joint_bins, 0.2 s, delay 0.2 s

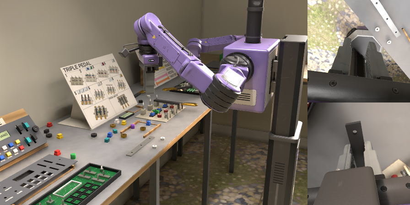R joints 112 80 65 123 59 104 -39, 412 -325 87, -1 -1 -100, -76 66 0, 21. L joints 102 103 111 123 2 -165 -43, 309 441 265, 0 0 -100, 61 -79 0, 27. Torso joints 689. Base. Camera -233 1546 597, 41 -86 -30, -90 -43 0

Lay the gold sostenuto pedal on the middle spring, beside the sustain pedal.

134 133 123 130 127 131 57 0 128 128 128 128 128 128 128 74 128 128 128 128
